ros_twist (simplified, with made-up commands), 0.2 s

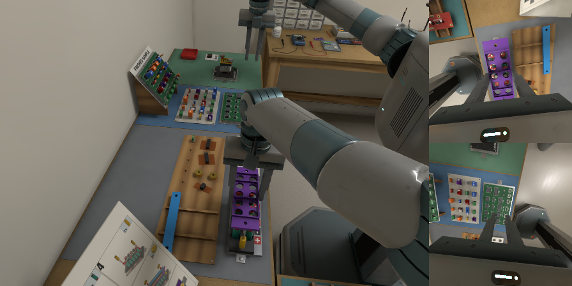R 557 -317 234, 1 1 -100, -100 -7 -1, 28. L 517 271 133, 1 0 -100, 100 7 1, 63. Base. Camera 539 695 669, 11 -74 -67, -98 -17 3

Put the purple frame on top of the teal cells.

right_twist: {linear: {x: 0.002, y: 0.000, z: -0.001}, angular: {x: 0.00, y: 0.00, z: 0.00}}
right_gripper: {position: 0.028}
left_twist: {linear: {x: -0.002, y: 0.001, z: -0.007}, angular: {x: 0.00, y: 0.00, z: 0.00}}
left_gripper: {position: 0.053}
cmd_vel: {linear: {x: 0.000, y: 0.000}, angular: {z: 0.00}}
